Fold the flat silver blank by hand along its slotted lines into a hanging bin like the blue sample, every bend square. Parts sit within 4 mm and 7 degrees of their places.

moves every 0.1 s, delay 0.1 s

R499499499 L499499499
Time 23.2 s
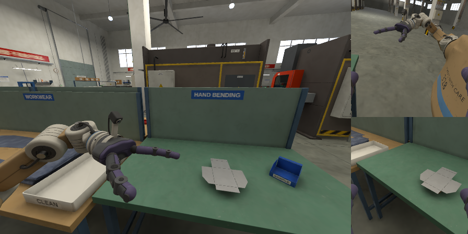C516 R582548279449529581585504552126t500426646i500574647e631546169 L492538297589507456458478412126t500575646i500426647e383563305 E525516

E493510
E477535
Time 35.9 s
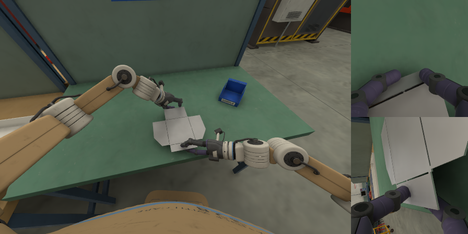C550 R510609302414541530539591487000t500493645i500506646e617587253 L501609359549578539586450493023t500520646i500481647e423565303 E503550

R499499499 L500504489481503490500
L500503489481502489500i500493501
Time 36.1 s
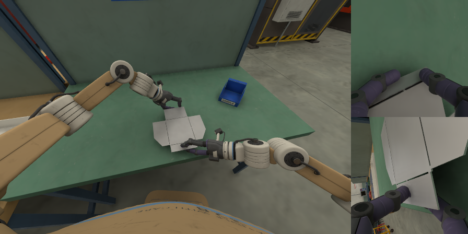C550 R510609302414542530539591487000t500493645i500506646e617587253 L501609359554579528583444497024t500520646i500480648e424563303 E503550

L500502488481502489500i500494500
L501501487482502491500
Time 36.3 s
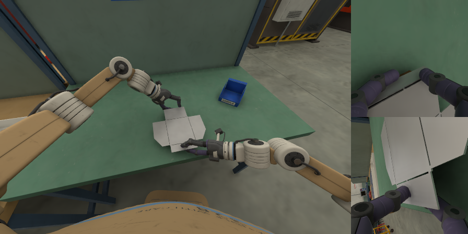C550 R510609302414542530539591487000t500493645i500506646e617587252 L501609358560578517579438503025t500520646i500479648e425561304 E503550

L501499486483502493500e519477506
L501499486488501496500e514482504
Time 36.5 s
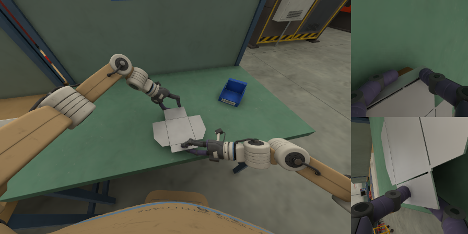C550 R510609302414542530539591487000t500493645i500506646e617587252 L501609357565576508575435510026t500520646i500478648e428557305 E503550

L501498486t500501500i500497499
Li500500499
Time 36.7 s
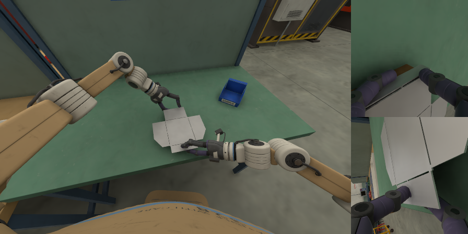C550 R510609301414542530539591487000t500493645i500506646e617587251 L501609356566575503574434513028t500520646i500476648e430553306 E503550

Li500501499
Rt500516492i500473484 Lt500499499i500503498
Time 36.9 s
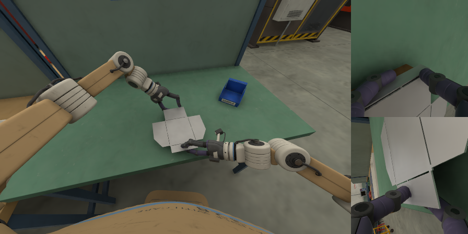C550 R510609301414542530539591487000t500494645i500506646e617587251 L501609356566575503574434512029t500521646i500475648e430552306 E503550

Rt500519489i500468479 L499499491t500495499i500509497
Rt500520489 L497498496t500492497i500514495
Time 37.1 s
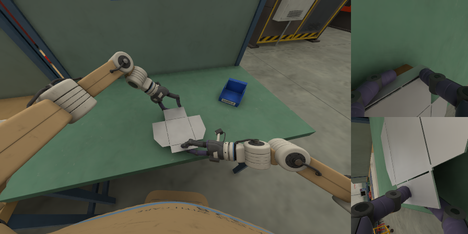C550 R510609301414542530539591487000t500494645i500506646e617587251 L501609356566575503574434512028t500520646i500476647e430552306 E503550

Ri500468478 L494495502t500494498i500512496e527477502
L492492507t500496499i500509497
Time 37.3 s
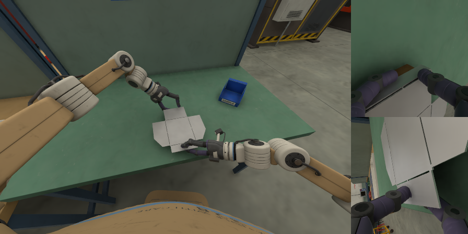C550 R510609302414542530539591487000t500494645i500506646e617587252 L500609358566575501574434513019t500516645i500481646e433551307 E503550

L494487507501497500500i500505499e515485499
L496484502502496501500t500507502i500494503e489501500
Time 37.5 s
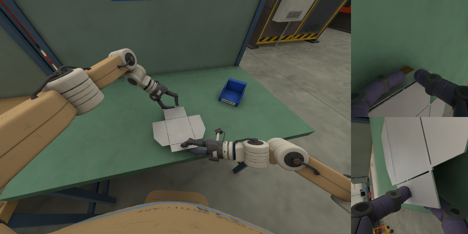C550 R509609303414542530539591487000t500494645i500506646e617587253 L499608361567575501574434514011t500514644i500487644e439545307 E503550

L495483497503496501500i500493503e472515501
R498499501 L495479495505495501500e467521499
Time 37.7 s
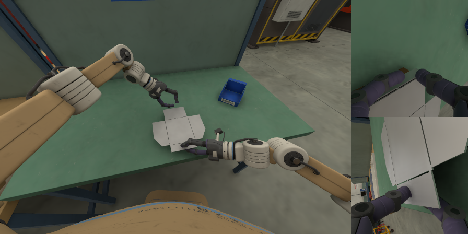C550 R509609303414542530539591487000t500494645i500506646e616587253 L499604361566575505574434515017t500518645i500485645e437545308 E503550

R497499504 L497475491506493501500e466522496
R496499511500501499500 L500479483504490501500e471521494
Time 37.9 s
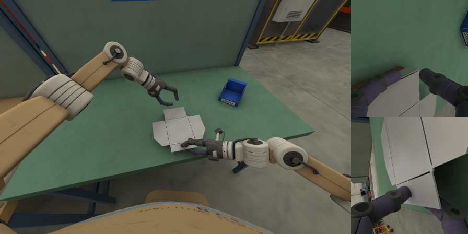C550 R509609303414542530539591487000t500494645i500506646e617587253 L498600361565575510574434515023t500521646i500481647e430550307 E503550

R494499519500502499500 L504483475501488500500e475518493
R493499524500502500500 L506488468500486500500e478514493
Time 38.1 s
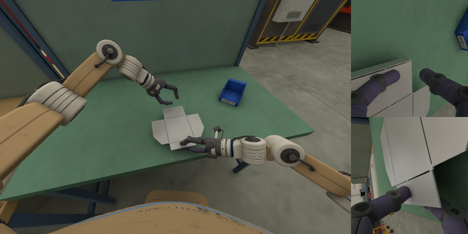C550 R509609306414542530540591486000t500494645i500506646e616587255 L498596358563576518573435520024t500521646i500480647e423554306 E503550

R493499526500502500500 L508491463500485500500e483508495
R493499525500502499500 L509497463500486499500e486504496
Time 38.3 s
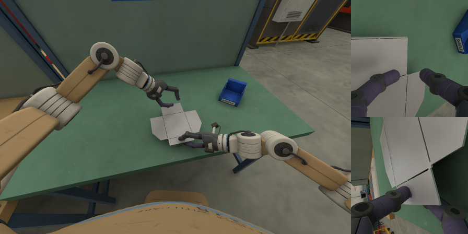C550 R507609311414541531539591486000t500494645i500506646e613588258 L499594351561576525571435527024t500521646i500480647e418557305 E503550

R493499524500502499500 L510504464499488499500e492500498
R494499519 L508509471499491499500e497497500
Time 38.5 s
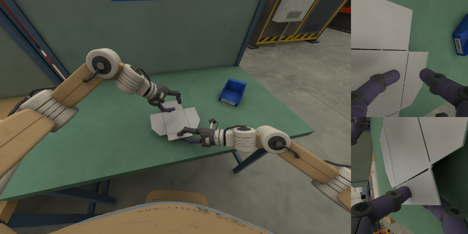C550 R506609317415542532539591486000t500494645i500506646e610588262 L501594344558575531567434534024t500521646i500480647e415558304 E503550

R496500513500502500500t500518491i500470481 L506512479499494500500e498498500
R498501506t500508496i500485493 L503515488e498502499
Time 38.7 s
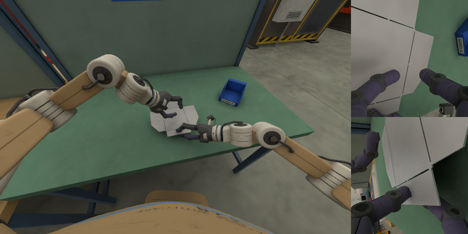C550 R505608321415542533539591485000t500494645i500506646e608587265 L503596339556575535565434538024t500521646i500480647e414558304 E503550

R500501502500501499500t500499500i500501500 L501516495
Rt500498500i500503500 L500517498
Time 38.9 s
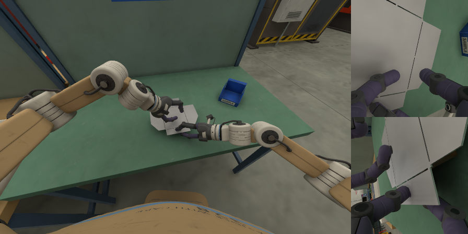C550 R504609322415541533538591485000t500493645i500506646e607588265 L503600337556575535564434539024t500521646i500480647e414558304 E503550

Rt500497500i500505500 L499515499
R499500499t500489500i500513500 L499514499
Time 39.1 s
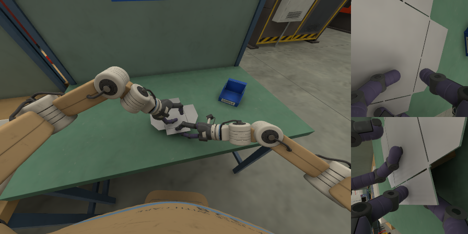C550 R505609322416542533539591485001t500490646i500508646e607588266 L504603337556575535564434539021t500521646i500483646e413560303 E503550

Rt500487500 L500515499
Ri500508501 L501514500i500488503
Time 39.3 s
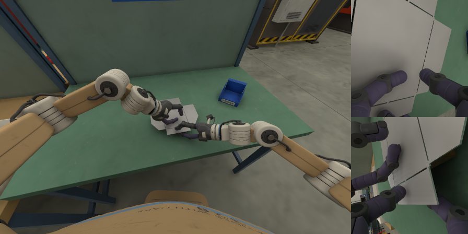C550 R504609322416542534539591485013t500485646i500514646e607588266 L503605337555576535564435540013t500521646i500491643e413561303 E503550

Rt500497500 Li500482505
Rt500501500 Li500477507
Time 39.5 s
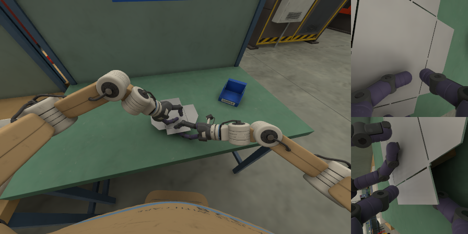C550 R504609322416542534539591485025t500478646i500519646e607588266 L503605337555576534565435540008t500521646i500496641e413562303 E503550

Li500473508
Li500470509
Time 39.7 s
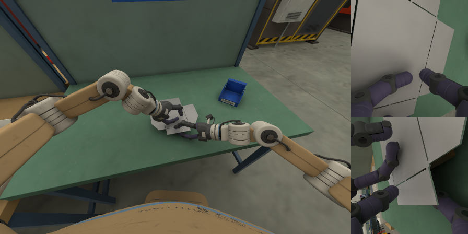C550 R504609322416542534539591485024t500479646i500520647e607588266 L503605338555576534565435540008t500521646i500496641e413562303 E503550

Li500466509
Li500464508
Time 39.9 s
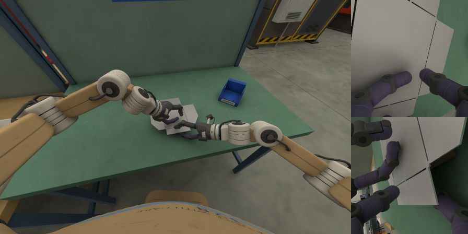C550 R504609322416542534539591485024t500479646i500520647e607588266 L503605338555576534565435540010t500521646i500495642e414562303 E503550

R501498500 Li500462507
Li500459506
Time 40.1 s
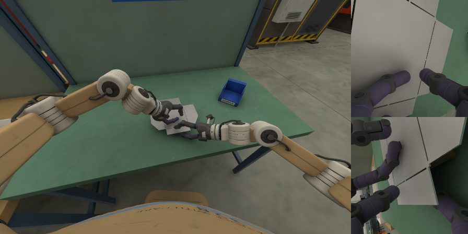C550 R504609322416542534539591485024t500479646i500520647e607588266 L503605338555576534565435540011t500521646i500493643e414562303 E503550

Li500457506
Li500456505
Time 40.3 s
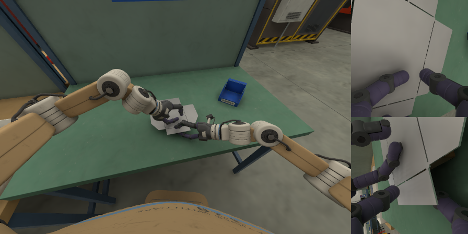C550 R505609323416542534539591485024t500479646i500520647e607588266 L504605338555576535565435540013t500521646i500491644e414562304 E503550

Li500455504
R501497498500499500500 Li500453503
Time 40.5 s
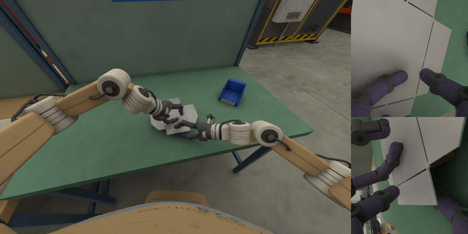C550 R505609323416542534539591485024t500479646i500520647e607588266 L504605338555576535565435540015t500521646i500490645e414561304 E503550

R503491496499497498500 Li500452503
R505485495499495497500 Li500451503
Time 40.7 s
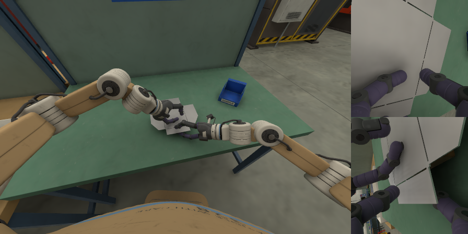C550 R505609322415542533539591485024t500479646i500520647e607587266 L504604338555576535565435540016t500521646i500489645e414561304 E503550

R503482497499495496500 Li500449502
R500483498498495496500 Li500448502
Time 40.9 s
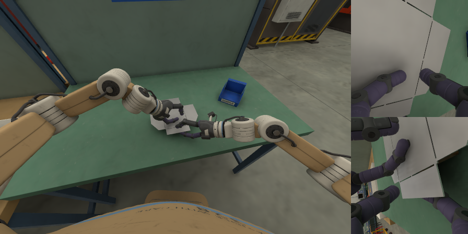C550 R506605321415545529542589486025t500479646i500521647e609585268 L504604338555576535565435540016t500521646i500488645e414561304 E503550

R498483500498496496500
R498484502499496496500i500490497
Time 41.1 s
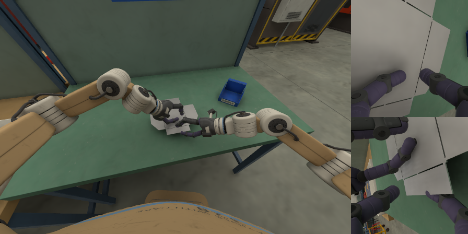C550 R506603321416548526545588486035t500479646i500531650e609582272 L504604338555576535564435540016t500521646i500488645e414561303 E503550

R498485503499495495500i500484495
R498486505499494494500i500479494
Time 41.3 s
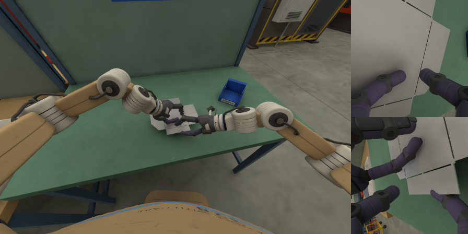C550 R506601321417550523548586486040t500479646i500536650e608579275 L504604338555576535564435540016t500521646i500488645e414561303 E503550

R498488507499494494500i500475493
R498490509500494494500i500472491
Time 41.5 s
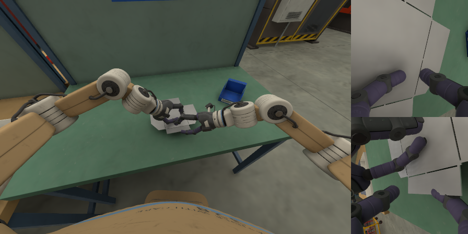C550 R505600321418554518553584487040t500479646i500536650e606576279 L504604338555576535564434540017t500521646i500488645e414561303 E503550

R498492510500495494500i500470490
R497493511500495493500i500469489
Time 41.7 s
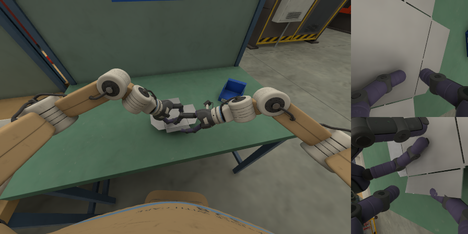C550 R505599322419557514556582489037t500479646i500533649e604573282 L504604338555575535564434540017t500521646i500488645e414561304 E503550

R497495512501494493500i500469489
R497496512502494494500i500470489
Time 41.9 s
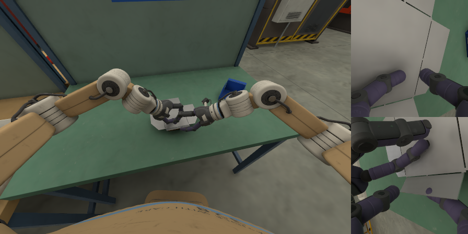C550 R504599323422562510561579490031t500479646i500527647e601570286 L504604338555575535564434539017t500521646i500488645e414561304 E503550

R496497512502495495500i500473490 Li500448501
R495497512502496496500i500476491
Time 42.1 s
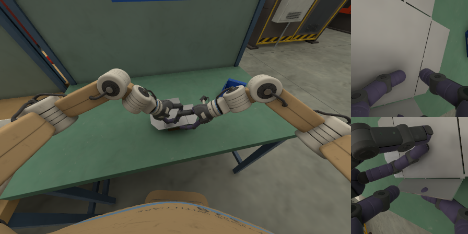C550 R504600325424565506564576492024t500479646i500520645e599567289 L504604339555575535564434539017t500521646i500488645e414561304 E503550

R495497512i500478492
R495497511i500480493
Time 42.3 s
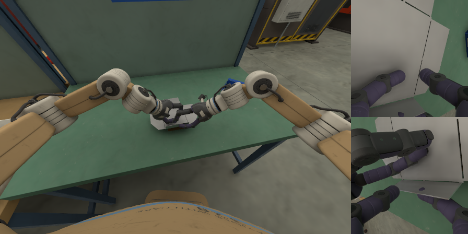C550 R504600326426567504567574494021t500479646i500517644e596564291 L504604339555575535564434539017t500521646i500487645e413561304 E503550

Ri500481494
Ri500483494
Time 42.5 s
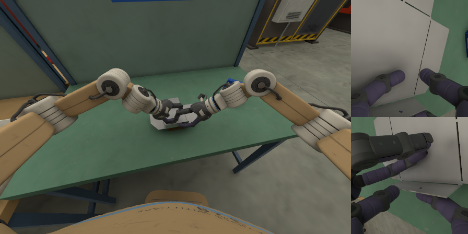C550 R504601327426568504567574494019t500479646i500515644e595563292 L503604339555575535564434539018t500521646i500487645e413561304 E503550

Ri500484495
R495497507i500485495
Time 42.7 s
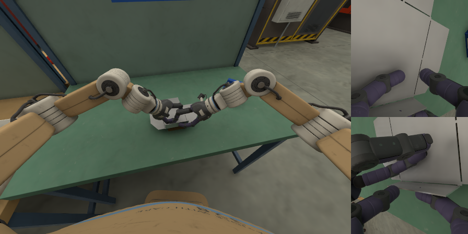C550 R504601327426568504567574494019t500479646i500515644e595563292 L503604339555575535564434539018t500521646i500487645e413561304 E503550

R496497505i500486496
R498497501502501501500i500487496
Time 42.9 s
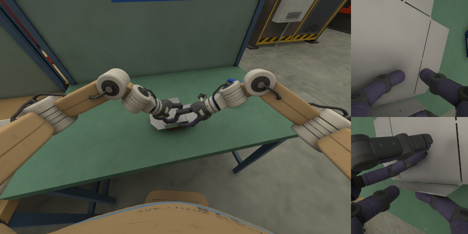C550 R504601327426568504567574494019t500479646i500515645e595563292 L503604339555575535564434539018t500521646i500487645e413561304 E503550

R502497496502502501500i500488497
R510499493501503501500i500491497
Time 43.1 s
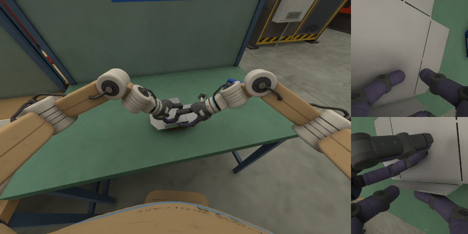C550 R504600326426568505567574494016t500479646i500511644e596563291 L504604339556575535564434539017t500521646i500487645e413561304 E503550

R518503492501504502500i500497499
R528507497501505502500i500509503
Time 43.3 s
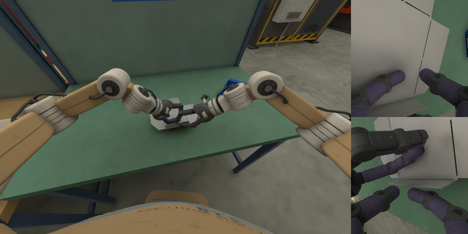C550 R507600324426567507567574493009t500479646i500505642e599564289 L504604338556575535564434540017t500521646i500487645e414561303 E503550

R534509504501505502500i500514504
R536510509500505502500i500513503
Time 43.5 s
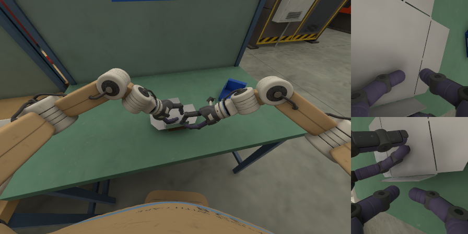C550 R513602324425566510565575491013t500479646i500509644e604567285 L504604338555575535564434539017t500521646i500487645e414561303 E503550

R532510513500505502500i500508502
R523511518500503501500i500504501
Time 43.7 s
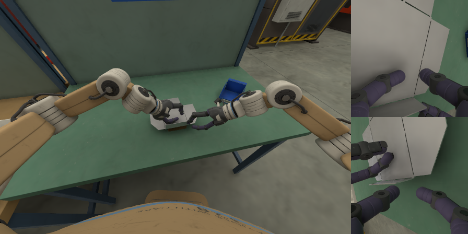C550 R521604327425565513564576489021t500479646i500517646e610567281 L504604338555575535564434539017t500521646i500487645e414561303 E503550

R515510524500502500500
R505507528
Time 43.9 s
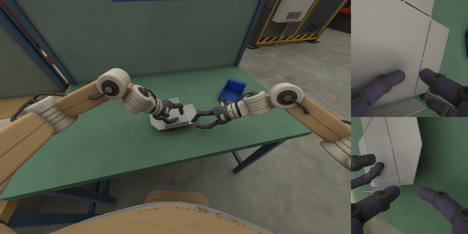C550 R525607331425564514563577488023t500479646i500519646e612568279 L504604338555575535564434539017t500521646i500487645e413561303 E503550

R498503530
R492500530
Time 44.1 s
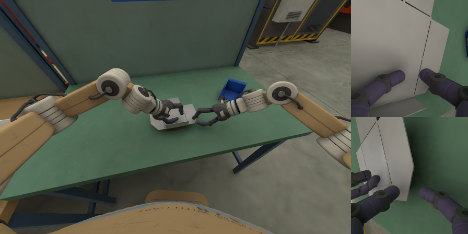C550 R526608337425564515563577487024t500479646i500520646e610567282 L504604338555575535564434539017t500521646i500487645e413561303 E503550

R490498529
R490498527
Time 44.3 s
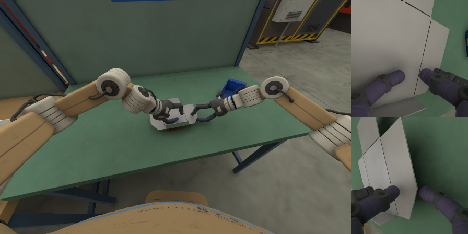C550 R525608343425564514563577487024t500479646i500520646e605565285 L504604338555575535564434539017t500521646i500487645e414561303 E503550

R492496523
R495493514
